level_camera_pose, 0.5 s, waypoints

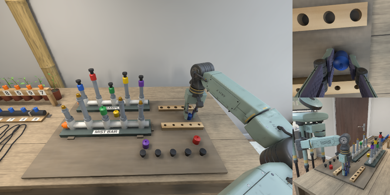R 231 447 472, 0 100 0, 100 0 -6, 27. Base. Head 0 35. Camera 488, 0 58 82, 100 0 0
R558612368500600500600500494027 B500500500 E500500

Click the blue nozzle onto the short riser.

R514595368500600500600500495016 E501499
